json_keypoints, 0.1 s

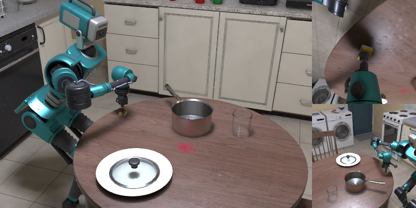R 347 -138 17, 0 0 -100, 79 62 0, 0. Camera 984 -1515 858, -29 83 -47, 95 33 0
{"arm": {"points": [347.5, -138.1, 136.8, 339.1, -144.6, 16.8, 354.8, -132.2, 16.7]}}

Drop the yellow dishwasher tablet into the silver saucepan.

{"arm": {"points": [349.5, -138.5, 146.8, 341.1, -145.1, 26.8, 356.8, -132.7, 26.7]}}
